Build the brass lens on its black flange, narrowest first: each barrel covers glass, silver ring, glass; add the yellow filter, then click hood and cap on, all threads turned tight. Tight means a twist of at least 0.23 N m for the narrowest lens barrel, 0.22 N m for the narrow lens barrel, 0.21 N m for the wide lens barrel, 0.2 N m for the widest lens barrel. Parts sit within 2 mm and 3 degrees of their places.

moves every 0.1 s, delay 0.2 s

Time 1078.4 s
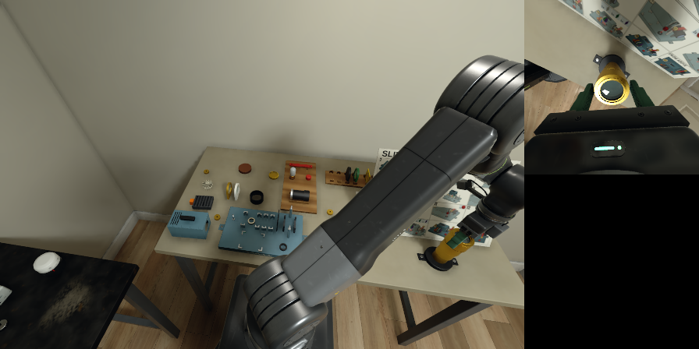C545 R645659338499600500585501552067e577540321

R499499499500448499500
R499500499500448499500
R499499499500447500500
R499499500500447500500
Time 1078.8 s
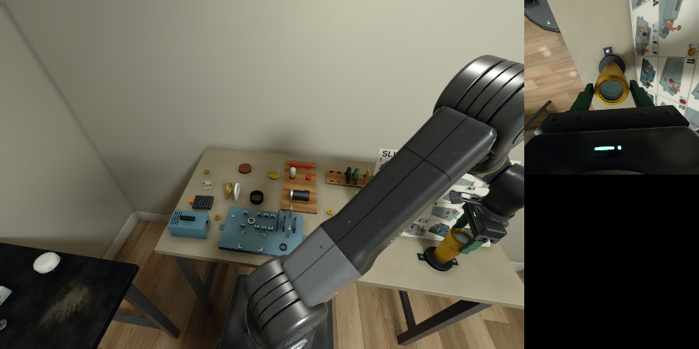C545 R645659338499600499520501598067e576540321

R499499500500448500500
R499499499499448500500
R499499499500448499500
R499499500500447500500
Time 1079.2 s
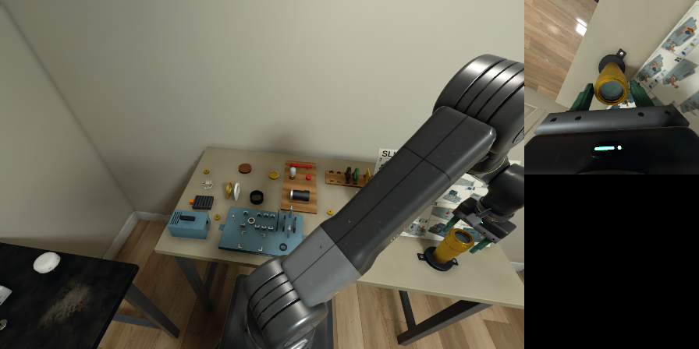C545 R645659338500600499443500582067e576540321

R499499499500447500500
R500500500500447499500
R499499500500447499500
R499499500500448500500
